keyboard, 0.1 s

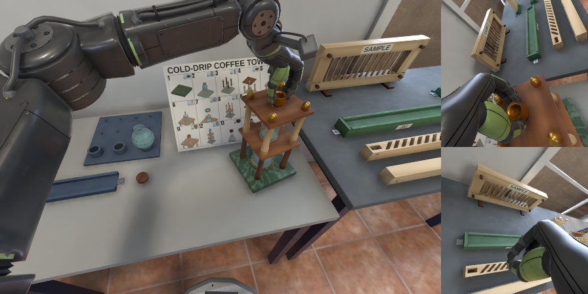R 489 211 410, 0 100 -1, 37 1 93, 0, tips 14 41 123, 18 53 125, 7 44 68, -10 41 61, -22 40 55. L 144 293 421, -1 100 2, -81 0 -59, 28, tips 15 -25 124, 24 -68 125, 6 -69 126, -10 -43 56, -22 -42 51. Base. Camera 1304, 0 75 66, 100 0 0

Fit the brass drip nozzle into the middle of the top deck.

L> f2 x15
